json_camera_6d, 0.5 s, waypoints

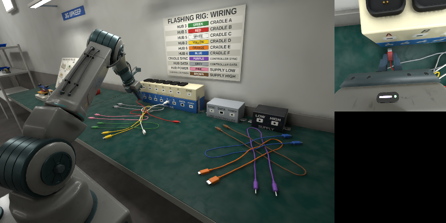R -165 -85 1068, 36 66 66, 77 20 -61, 15. Base. Camera 382, -9 -91 -40
{"arm": {"position": [-0.165, -0.085, 1.068], "rotation": [0.528, -0.729, 0.436, 0.771, 0.195, -0.607], "gripper": 0.015}, "base": [0.000, 0.000, 0.000]}

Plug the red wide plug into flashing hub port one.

{"arm": {"position": [-0.163, -0.086, 1.072], "rotation": [0.532, -0.723, 0.440, 0.771, 0.198, -0.605], "gripper": 0.000}, "base": [0.000, 0.000, 0.000]}
